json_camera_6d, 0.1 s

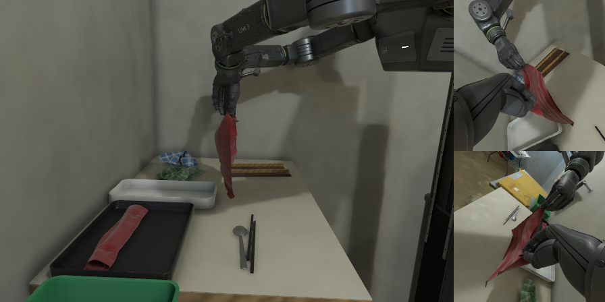R 18 -119 1044, -2 97 24, -18 23 -96, 0, tips 14 39 102, 18 49 105, 3 45 104, -11 43 102, -24 45 92. L 10 -102 860, -2 97 23, 6 24 -97, 0, tips 13 -42 101, 17 -47 105, 3 -46 104, -11 -42 102, -24 -44 92. Base. Camera 373, 2 -97 -24
{"right": {"position": [0.018, -0.119, 1.044], "rotation": [0.983, 0.063, -0.174, -0.184, 0.229, -0.956], "gripper": 0.000, "thumb": [0.014, 0.039, 0.102], "index": [0.018, 0.049, 0.105], "middle": [0.003, 0.045, 0.104], "ring": [-0.011, 0.043, 0.102], "little": [-0.024, 0.045, 0.092]}, "left": {"position": [0.010, -0.102, 0.860], "rotation": [0.998, 0.007, 0.066, 0.063, 0.235, -0.970], "gripper": 0.000, "thumb": [0.013, -0.042, 0.101], "index": [0.017, -0.047, 0.105], "middle": [0.003, -0.046, 0.104], "ring": [-0.011, -0.042, 0.102], "little": [-0.024, -0.044, 0.092]}, "base": [0.000, 0.000, 0.000]}

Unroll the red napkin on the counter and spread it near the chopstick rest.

{"right": {"position": [0.006, -0.116, 1.053], "rotation": [0.986, 0.058, -0.158, -0.167, 0.229, -0.959], "gripper": 0.000, "thumb": [0.015, 0.051, 0.096], "index": [0.017, 0.039, 0.101], "middle": [0.004, 0.042, 0.102], "ring": [-0.011, 0.044, 0.102], "little": [-0.024, 0.045, 0.092]}, "left": {"position": [-0.002, -0.103, 0.869], "rotation": [0.999, 0.023, 0.034, 0.028, 0.233, -0.972], "gripper": 0.000, "thumb": [0.015, -0.051, 0.096], "index": [0.017, -0.038, 0.101], "middle": [0.004, -0.043, 0.103], "ring": [-0.011, -0.043, 0.102], "little": [-0.024, -0.044, 0.092]}, "base": [0.000, 0.000, 0.000]}
